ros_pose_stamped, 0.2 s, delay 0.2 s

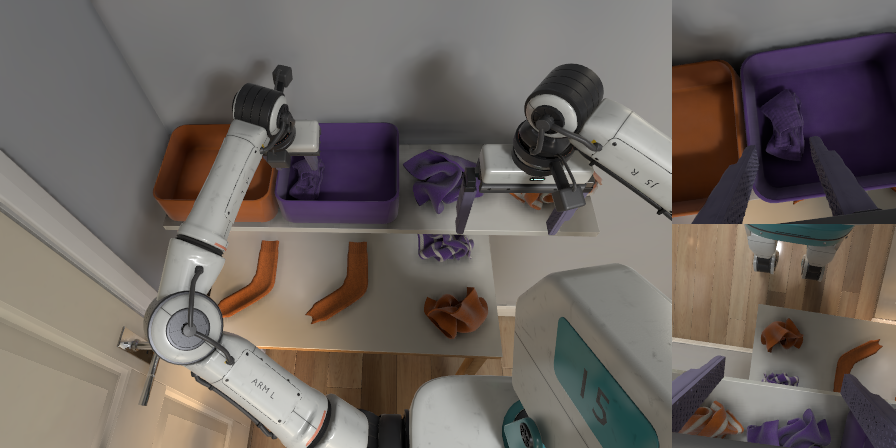R 372 13 1294, 0 0 -100, 0 100 0, 128. L 540 372 1238, 38 0 -93, -1 -100 0, 57. Base. Camera -3 202 1923, 51 11 -86, 6 -99 -8
right_pose: {position: {x: 0.3723, y: 0.0127, z: 1.2942}, orientation: {x: 0.000, y: -1.000, z: 0.000, w: 0.000}}
right_gripper: {position: 0.1280}
left_pose: {position: {x: 0.5395, y: 0.3724, z: 1.2377}, orientation: {x: 0.981, y: -0.003, z: 0.192, w: 0.000}}
left_gripper: {position: 0.0574}
base: {forward: 0.0000, left: 0.0000, turn_left: 0.000}

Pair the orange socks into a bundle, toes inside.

right_pose: {position: {x: 0.3721, y: 0.0128, z: 1.2943}, orientation: {x: 0.000, y: -1.000, z: 0.000, w: 0.000}}
left_pose: {position: {x: 0.4842, y: 0.3894, z: 1.2363}, orientation: {x: 0.976, y: -0.007, z: 0.216, w: 0.001}}
left_gripper: {position: 0.0624}
base: {forward: -0.0001, left: 0.0000, turn_left: 0.000}
